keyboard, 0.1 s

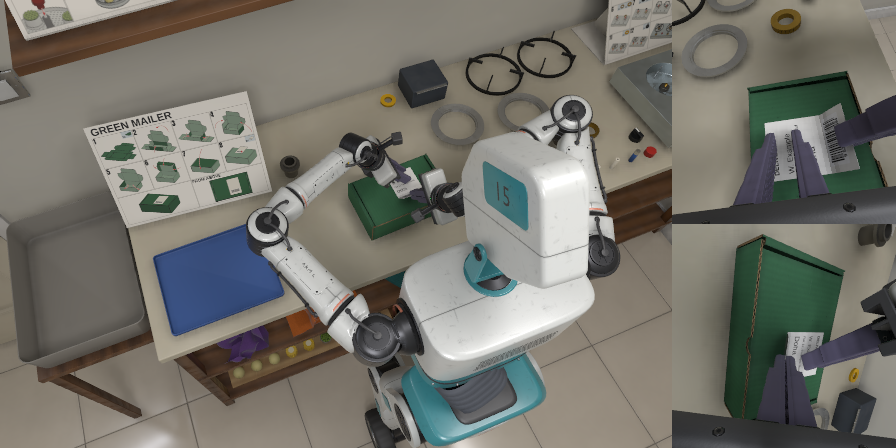R 188 1176 740, -25 79 56, -32 -61 72, 0. L 159 1188 810, 53 81 26, 40 3 -91, 20. Base. Camera 1280, -2 87 48, 100 2 0

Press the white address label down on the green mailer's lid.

R> z18 L> f2
